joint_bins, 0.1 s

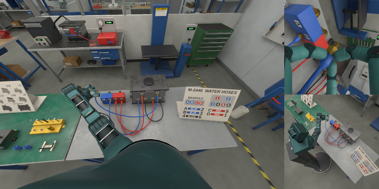R joints -60 49 62 -8 -89 87, 499 478 244, 79 -12 -60, 45 -55 70, 15, tips 0 -18 136, 11 7 134, -14 8 137. Torso joints 780. Base. Camera 104 17 819, 61 14 -78, 22 -98 0

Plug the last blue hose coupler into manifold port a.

128 128 128 128 128 128 0 128 128 128 128 129 128 128 128 128 128 128 128 128
